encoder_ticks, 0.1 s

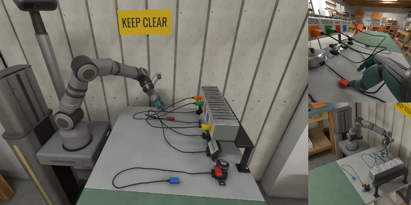R joints 3 23 47 101 111 -82 -11, 505 134 80, 61 0 -79, 1 -100 0, 20, tips 13 17 105, 13 62 105, 6 37 62. Torso joints 454. Base. Camera 527 -606 536, -8 86 -50, 100 8 -2
2082,2308,2586,3197,3314,1119,1919,20,13,17,105,13,62,105,6,37,62,454,0,0,2048

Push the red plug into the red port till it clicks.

2049,2413,2544,3166,3239,1139,1969,13,13,23,105,13,56,105,6,37,62,454,0,0,2048
